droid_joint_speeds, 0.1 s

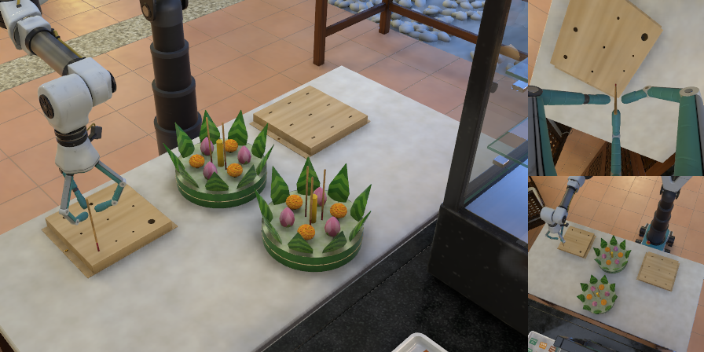R joints 71 61 -78 64 83 -80 2, 593 -619 119, 4 -1 -100, 100 2 4, 22, tips 0 -17 167, 15 8 168, -15 9 168. Torso joints 458. Base. Camera 1621 -1030 1056, -59 52 -62, 66 75 -1

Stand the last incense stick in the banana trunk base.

[-0.07, -0.04, 0.00, -0.06, -0.01, 0.08, -0.02, 0.88, 0.000, 0.000, 0.000, 0.000, 0.000, 0.000, 0.000, 0.000, 0.000, 0.000, 0.000, 0.000, 0.00]
